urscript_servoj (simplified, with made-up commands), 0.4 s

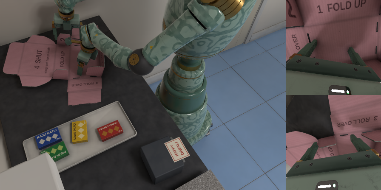R joints 53 2 -37 47 55 -97 -38, 590 -119 58, 16 2 -99, -99 -5 -16, 106. L joints 48 11 -69 71 58 -82 -120, 514 33 17, 30 -11 -95, -34 -94 0, 102. Torso joints 451. Base. Camera 319 861 880, -6 -59 -81, -100 9 0
right: servoj([0.9186, 0.0268, -0.6464, 0.8194, 0.9585, -1.6967, -0.6655])
right: rq_move(10)
left: servoj([0.8443, 0.1866, -1.1989, 1.2362, 1.0147, -1.4298, -2.0943])
left: rq_move(19)
set_torso([0.451])
set_base([0.000, 0.000, 0.0000])

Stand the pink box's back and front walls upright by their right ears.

right: servoj([0.9729, 0.0003, -0.5867, 0.7886, 1.1890, -2.0633, -0.5208])
right: rq_move(13)
left: servoj([0.8380, 0.1686, -1.2090, 1.1850, 0.9960, -1.3949, -2.1117])
left: rq_move(18)
set_torso([0.450])
set_base([0.000, 0.000, 0.0003])
